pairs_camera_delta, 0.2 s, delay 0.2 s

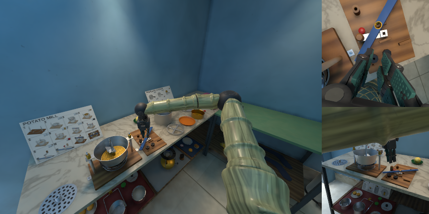R -112 200 793, 2 80 60, 100 -3 0, 20. Camera 675, 0 -90 -45

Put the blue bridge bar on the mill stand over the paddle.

position x=+0 y=+56 z=+6 rotation rx=-10.5 ry=+10.2 rz=+8.0
